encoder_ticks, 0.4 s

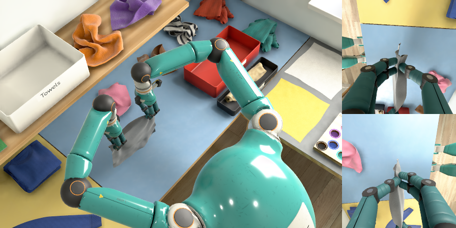R joints 132 52 -78 93 -69 95 71, 497 -57 216, -4 1 -100, -100 0 4, 0, tips 0 -5 143, 12 7 145, -12 6 145. L joints 132 62 -79 99 -69 95 67, 500 120 216, -2 0 -100, 100 1 -2, 1, tips 0 8 144, 12 -11 146, -12 -10 145. Torso joints 356. Base. Camera -251 590 1614, 40 -41 -82, -75 -65 -4
3553,2642,1160,3112,1261,3128,2860,0,0,-5,143,12,7,145,-12,6,145,3546,2754,1144,3172,1259,3126,2810,1,0,8,144,12,-11,146,-12,-10,145,356,0,0,2048

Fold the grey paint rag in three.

3543,2671,1168,3223,1268,3102,2938,0,0,0,141,12,2,143,-12,0,143,3535,2790,1153,3285,1266,3100,2882,0,0,2,141,12,-4,144,-12,-4,143,356,0,0,2048
